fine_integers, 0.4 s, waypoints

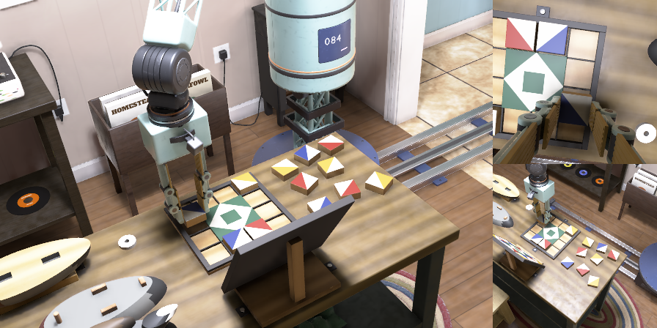R 597 -724 69, 0 0 -100, -1 -100 0, 47. Camera 1565 -1041 944, -71 34 -61, 49 87 -9
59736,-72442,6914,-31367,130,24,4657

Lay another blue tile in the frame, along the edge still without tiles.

59897,-72416,5785,-31365,119,31,4108
